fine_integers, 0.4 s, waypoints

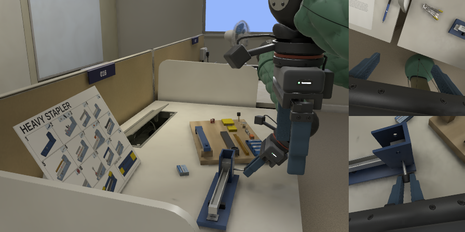R 610 -83 46, 62 -8 -78, -13 -99 0, 14. L 589 372 310, 0 0 -100, 0 -100 0, 110. Camera 678 847 500, 16 -94 -30, -99 -16 0
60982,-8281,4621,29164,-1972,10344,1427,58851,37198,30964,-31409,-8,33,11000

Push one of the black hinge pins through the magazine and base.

62052,-8378,4598,29167,-1979,10350,0,58831,37223,30966,-31400,-8,18,11000
